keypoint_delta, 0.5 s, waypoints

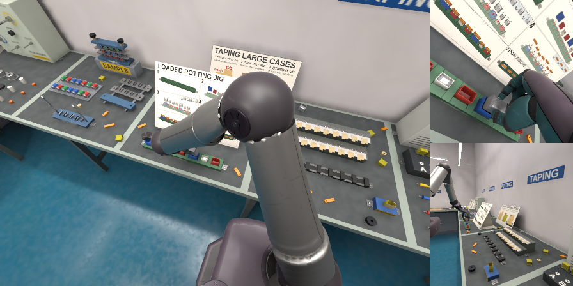R -93 662 402, 13 99 -5, 34 0 94, 9, tips 15 30 124, 16 67 125, 7 43 69, -10 41 61, -22 40 55. Base. Head 20 57. Camera 742, 0 84 55, 100 0 0

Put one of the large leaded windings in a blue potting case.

R514516496479503516472503498t501504499i500497499m500500500r500500500l501499501 E499500
